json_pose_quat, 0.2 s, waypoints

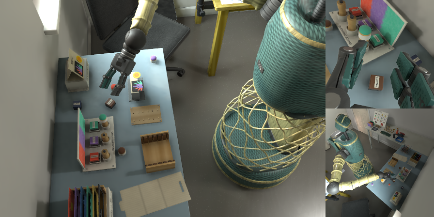R 848 -29 140, 60 54 -60, 67 -74 0, 51. Camera 764 768 1240, -9 -51 -85, -98 18 -1
{"arm": {"position": [0.848, -0.029, 0.140], "rotation": [0.162, -0.835, -0.319, -0.418], "gripper": 0.051}}

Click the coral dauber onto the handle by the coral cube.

{"arm": {"position": [0.837, -0.073, 0.135], "rotation": [0.176, -0.825, -0.361, -0.397]}}
